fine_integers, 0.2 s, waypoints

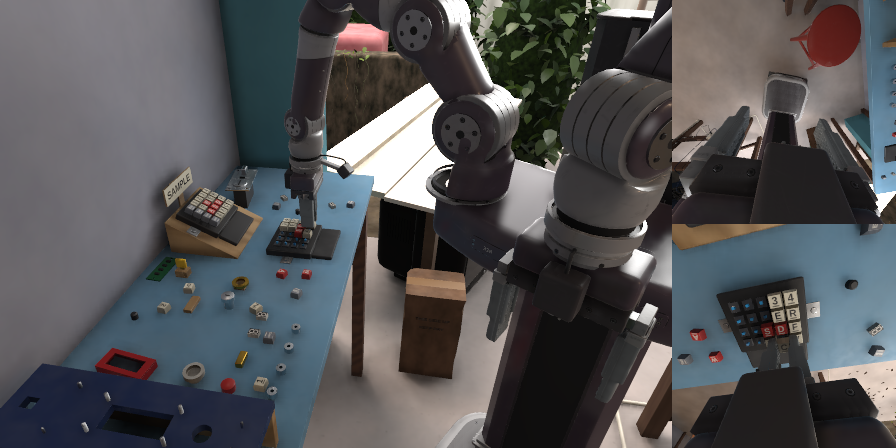R 102 -530 54, 1 0 -100, -84 -54 -1, 17. L 331 56 250, 0 0 -100, 0 -100 0, 94. Base. Camera 690 123 585, -61 -59 -53, -69 72 -1
10240,-52967,5383,-27538,14980,-44,1671,33125,5568,25016,-31398,1,19,9400,0,0,0

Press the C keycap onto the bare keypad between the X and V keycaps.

10274,-52958,5341,-27537,14975,-44,1237,33141,5572,25009,-31408,1,18,9400,3,0,0
